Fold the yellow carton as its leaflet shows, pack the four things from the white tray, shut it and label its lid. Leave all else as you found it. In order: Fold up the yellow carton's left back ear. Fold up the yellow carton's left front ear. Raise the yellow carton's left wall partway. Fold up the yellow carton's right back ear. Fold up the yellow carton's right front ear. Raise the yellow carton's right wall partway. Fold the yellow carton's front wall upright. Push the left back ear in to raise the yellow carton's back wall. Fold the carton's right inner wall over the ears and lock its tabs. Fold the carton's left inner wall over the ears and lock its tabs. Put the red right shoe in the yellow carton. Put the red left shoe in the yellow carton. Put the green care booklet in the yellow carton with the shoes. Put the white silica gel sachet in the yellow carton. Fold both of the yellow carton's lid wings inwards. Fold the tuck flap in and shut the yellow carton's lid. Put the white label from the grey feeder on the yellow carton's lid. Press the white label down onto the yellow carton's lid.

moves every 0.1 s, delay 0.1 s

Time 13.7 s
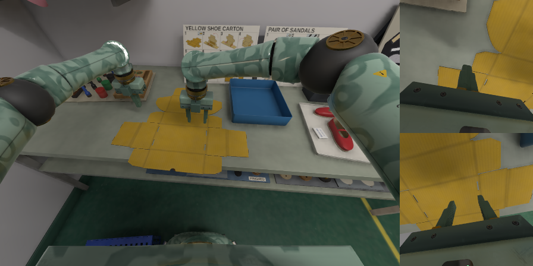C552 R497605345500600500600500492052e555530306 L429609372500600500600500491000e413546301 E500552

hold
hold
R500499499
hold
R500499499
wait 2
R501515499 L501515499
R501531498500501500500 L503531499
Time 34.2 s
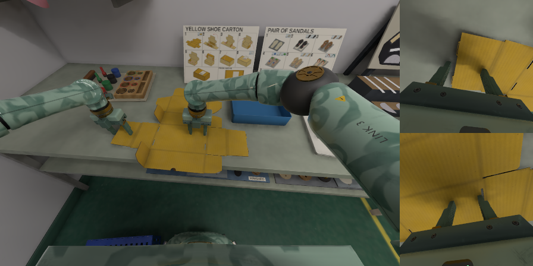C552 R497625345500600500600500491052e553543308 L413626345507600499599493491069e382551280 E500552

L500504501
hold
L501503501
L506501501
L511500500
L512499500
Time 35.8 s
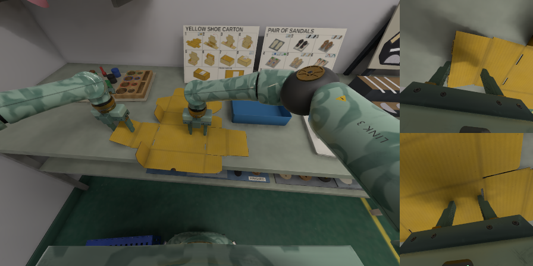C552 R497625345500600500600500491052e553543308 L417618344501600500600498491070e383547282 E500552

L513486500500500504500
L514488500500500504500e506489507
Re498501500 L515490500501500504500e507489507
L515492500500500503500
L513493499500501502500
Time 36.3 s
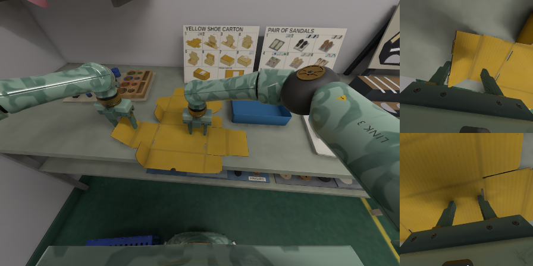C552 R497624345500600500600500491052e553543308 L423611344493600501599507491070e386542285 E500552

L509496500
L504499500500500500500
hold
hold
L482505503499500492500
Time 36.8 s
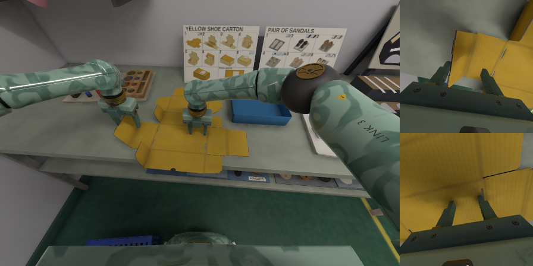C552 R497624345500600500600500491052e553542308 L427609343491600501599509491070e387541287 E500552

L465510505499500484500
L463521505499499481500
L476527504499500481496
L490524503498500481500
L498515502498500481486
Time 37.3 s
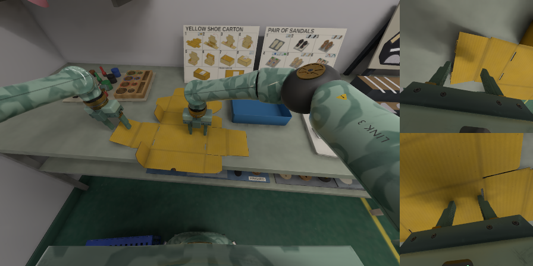C552 R497624345500600500600500491052e553542308 L415617344515599498598485491069e380548279 E500552

L503504501499500481500
L505496501499500481488
L506491501499500481500
L509488500498500481482
L513485500498500482500
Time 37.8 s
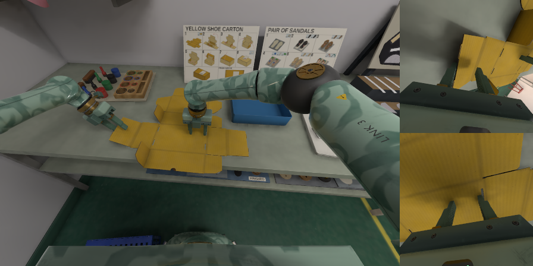C552 R497624345500600500600500491052e553542308 L416619344548587495587451492044e380554277 E500552

L516486500499500485486
L514498500
L509510500499500500488
L505508500500500504500
L505498500500500505500
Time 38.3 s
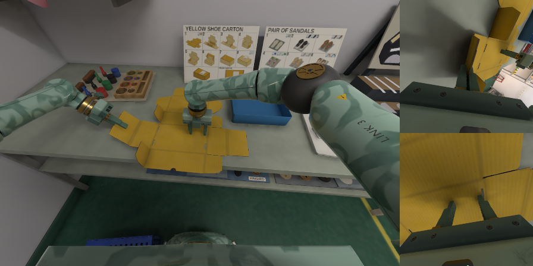C552 R497624345500600500600500491052e553542308 L421616344564577494576436493002e381556277 E500552

L509484499500500508500
L514473499500500511500
L523467498500500515500
L530467497501501516500
L537472496500501517500
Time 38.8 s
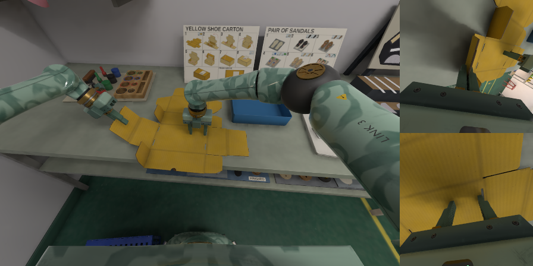C552 R497625345500600500600500491052e553542308 L426607344548588496587452492002e379549276 E500552

L541478496500501517500
L545486495500501518500
L546493495500501518500
L545501495500501519500
L541508495500500519500
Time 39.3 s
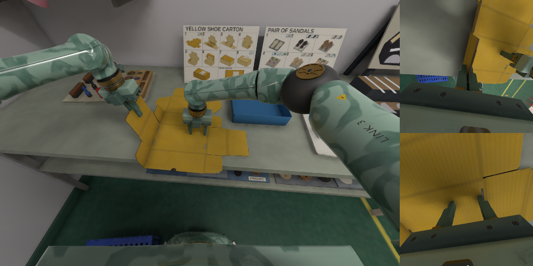C552 R497625345500600500600500491052e552542308 L445594342517599500598483491002e388538287 E500552

L536513496499500518500
L528514496499500517500
L516511497499500512500
L507508498498500506500
hold
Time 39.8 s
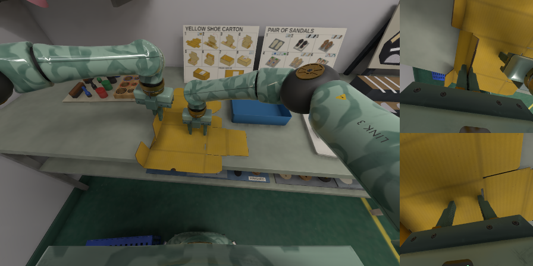C552 R497624345500600500600500491052e552542307 L462597340487599503599513491002e408532300 E500552

L497503499498500500512
L488497500497500494500
L477489502497499487519
L470483504498499482500
L467481505498500481512
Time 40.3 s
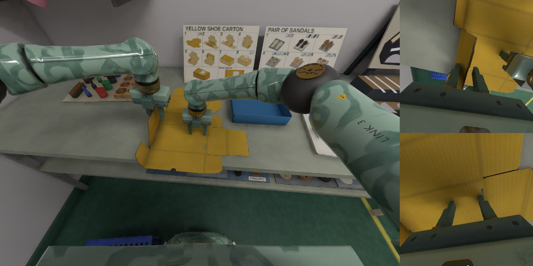C552 R497624345500600500600500491052e552542307 L458595340495600501599505491032e402533297 E500552

L463476506498500481500
L463472505498500483500
L479471503499500489500
R502505500 L500476502
R505488502 L523494506500500505500
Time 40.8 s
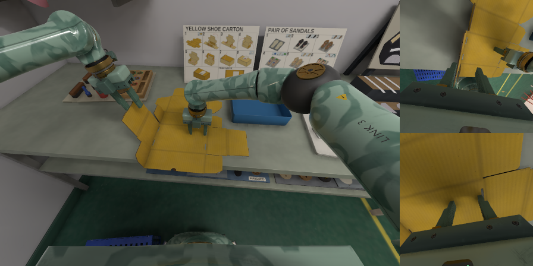C552 R497624345500600500600500491052e553542308 L442583342525597498596475491044e386534284 E500552

R512470506500500500479 L535515509500500511503
R527468514 L537531510501500513500
R542482520500501500460 L530539508502500513504
R549494524 L520547507501500512500
R550500526500500500495 L513551507501500510500
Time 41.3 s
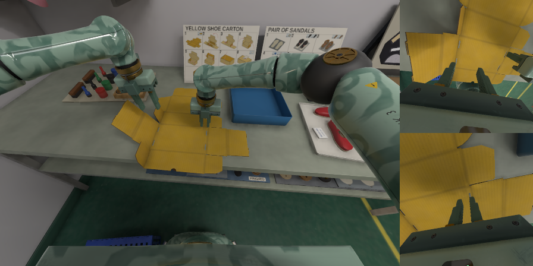C552 R507614350500600501600500491004e561536308 L456590346509600499599491491050e399534295 E500552

R550501525 L509553506501500506500
R547501523 L508549504
R530500514e509502499 L505531502
R511500505 L501513501501500500503
hold
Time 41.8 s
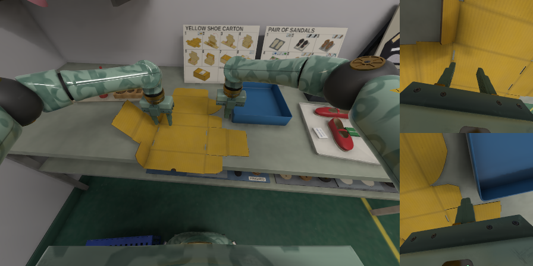C552 R530615362500600500600501491000e573539306 L461614348500600499600500491050e409545299 E500552

hold
hold
hold
L500499499
hold
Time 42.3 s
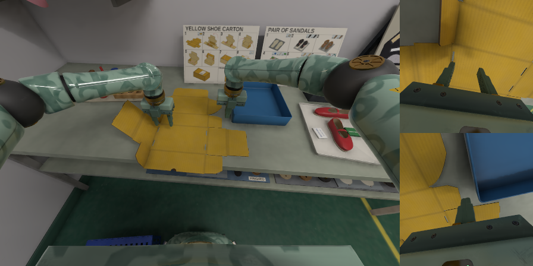C552 R530615362500600500600500491000e573539306 L461615349500600500600500490053e409546300 E500552

hold
R500517500 L499515498500499500500
R500532500500499500500 L498528497
R500529500 L498529497500499500500
R500514501 L499518499
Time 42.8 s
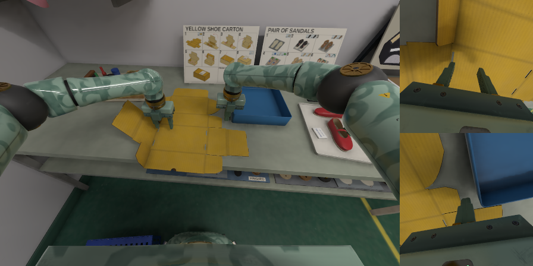C552 R530622362500600500600500491000e571543307 L461621348500600500600500491053e409549300 E500552

R500507500 L500513499
R500506499500500500500 L500511499
R500505499 L500509499
hold
L500509499
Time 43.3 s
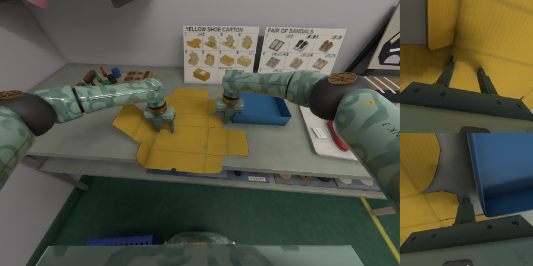C552 R530626363500600501600500492000e570547307 L461626349499600501600501492053e410552300 E500552

hold
R499505499
R496503500
R492501500
R490501500
R492501501
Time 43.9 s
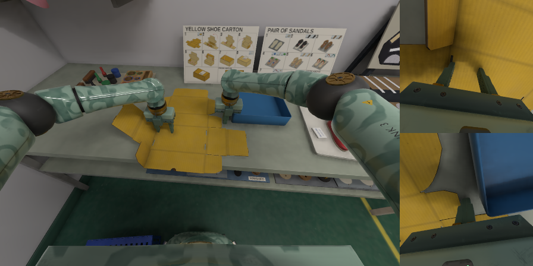C552 R529625363500600500600500492000e569547307 L460626348499600500600501492053e410552300 E500552

R496500501500500501500
R497498501500500503500
R496493501500500505500
R496488501501500507500
R494484501501500509500
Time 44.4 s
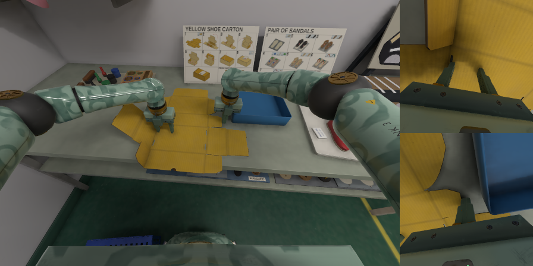C552 R528624363496600501600504492000e569546307 L460626348499600500600501492053e410552300 E500552

R491483501501500510500
R488483502500500510500
R486485502500500510500
R484488502501500510500
R482492502501500509500
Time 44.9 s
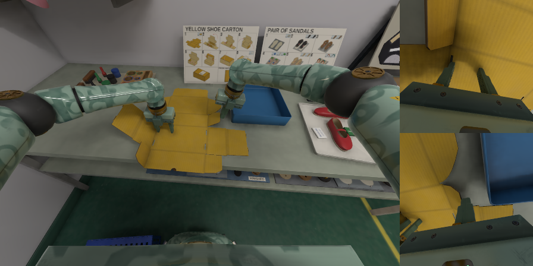C552 R524616363481598502598519492000e576544307 L460626349499600501600501492053e409552300 E500552

R479497502e493499502
R479500502 Le500502500
R476502503500500498500 L500509499
R473505503499500495500
R471508503499500492500
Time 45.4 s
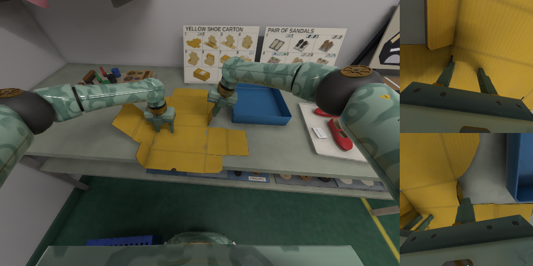C552 R513614364477597502597523492000e571543307 L460626349499600501600501492053e410551300 E500552

R472509503499500491500
R478512503500500494500
R484513502
R492512502
R496509501
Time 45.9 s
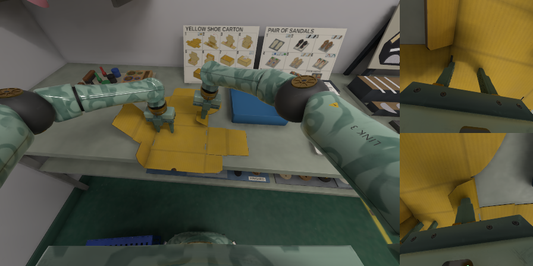C552 R502620365486599501599514492000e552548307 L460626348499600500600502492053e410551300 E500552

R499506501
R502501501500500499500
R515489500499500494500
R530478498499500490500
R545480497499500491500e535474504
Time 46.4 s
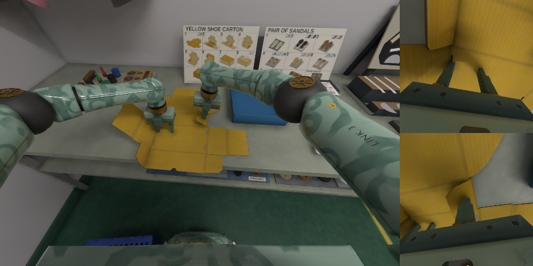C552 R506618365491600501599509492000e551548307 L461626348499600500600501492053e410551300 E500552

R552489493
R549495481
R539498467499500499500
R522500454
R507502447499500499500
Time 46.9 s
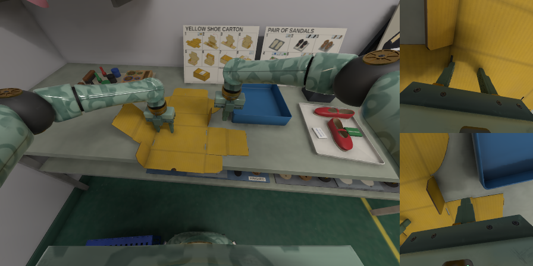C552 R528613355498600501600502492000e576536307 L460626348499600500600501492053e410551300 E500552

R500504443
R498505443499500499500e518485492
R497506443e511486494
R496508444498500499500
R494518448
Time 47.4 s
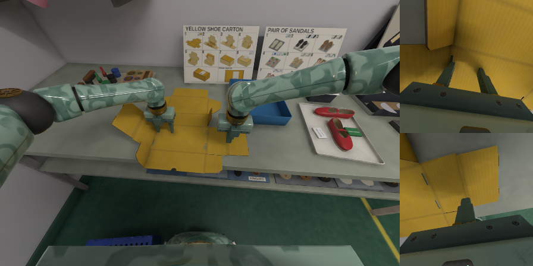C552 R528616326499600502600501492000e589528302 L460626348499600500600501492053e410551300 E500552

R493526455499500499500
R494522473
R497513490
R500509499
R500508501
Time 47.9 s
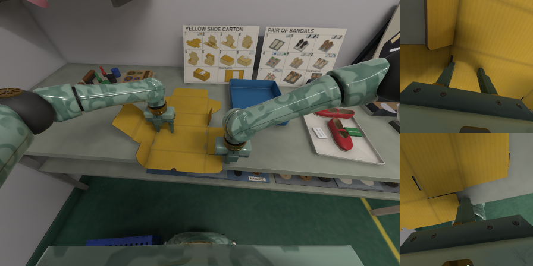C552 R526625310500600501600500492000e587531303 L460626348499600500600501492053e410551300 E500552

hold
R500504501
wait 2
R496503502
R492502502
R490501502
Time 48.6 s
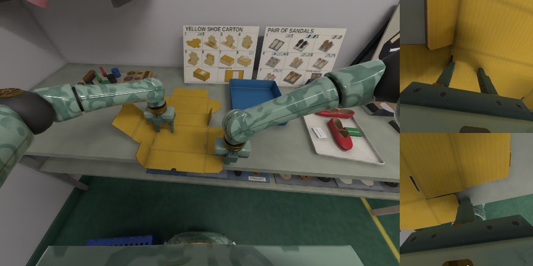C552 R525626310500600501600500492000e586532304 L460626349498600501600502492053e410551300 E500552

R492501502
R496500502500499501500
R497499502500499503500
R496494502500500505500
R496488502500500507500
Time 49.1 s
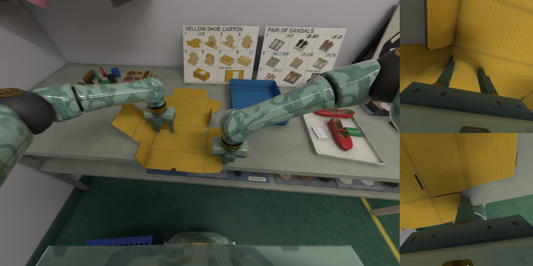C552 R523625310499600500600501493000e585532304 L460626348499600500600502492053e410551300 E500552

R494484502501500509500
R492483502501500510500
R489483503501500511500
R486484503501500511500
R484488504501500510500
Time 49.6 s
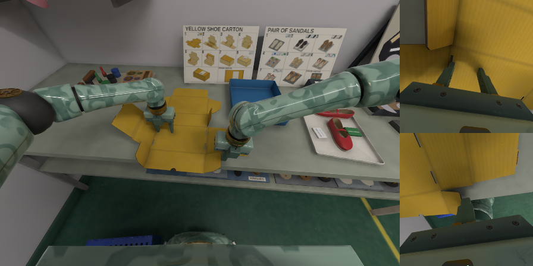C552 R521617310483599501598517493000e593531301 L460626349499600501600502492053e409551300 E500552

R482492504501500508500
R480497503
R480499502
R477502503500500498500
R473505504499500495500
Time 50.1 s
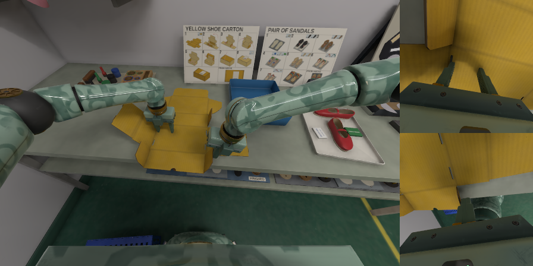C552 R512614311475597502597525493000e592531301 L460626348499600500600502492053e410551300 E500552

R472508503499500492500
R473509503500500492500
R478511503500500495500
R484512502
R491511502
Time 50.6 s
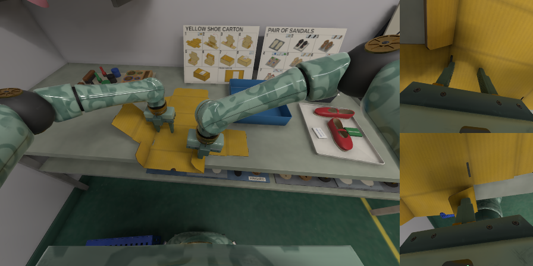C552 R499619312486599501599514492000e572531307 L461626348499600500600502492053e410551300 E500552

R496509501500500500500
R499506501
R503501500500500499500
R515488499499500494500
R530478499499500490514
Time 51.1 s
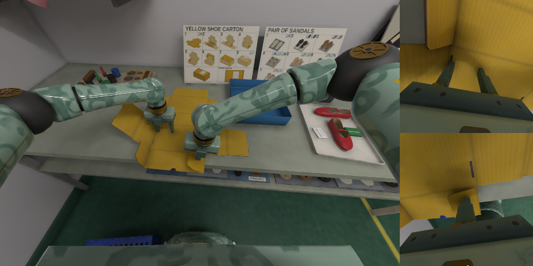C552 R498621312487599501599513492000e569534307 L460626348499600500600501492053e410551300 E500552

R541480498499500492500
R548489498499500497525
R550495502
R549498508500500501514
R545500518
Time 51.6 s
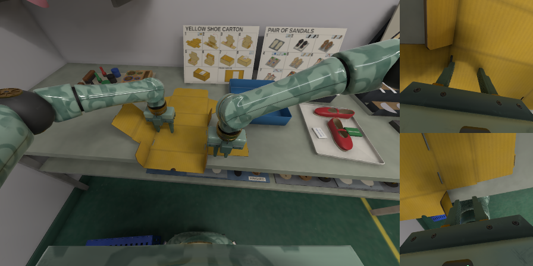C552 R521614312495600501600505492041e584525303 L460626348499600500600501492053e410551300 E500552

R542502526500500501514
R539505532
R535509535500500500514
R524519534500500500500
R513527528500500501500
